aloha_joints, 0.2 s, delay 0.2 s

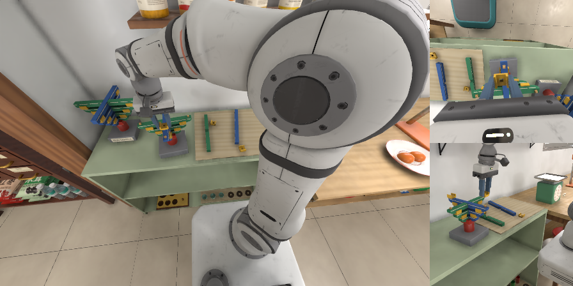R joints -42 3 106 -3 66 36, 396 287 243, 10 2 -100, -13 99 0, 29. Torso joints 385. Base. Camera -2 142 610, 62 -7 -78, -11 -99 0
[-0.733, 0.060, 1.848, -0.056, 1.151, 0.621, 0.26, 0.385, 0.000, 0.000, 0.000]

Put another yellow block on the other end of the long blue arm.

[-0.749, 0.074, 1.871, -0.055, 1.115, 0.636, 0.00, 0.385, 0.000, 0.000, 0.000]
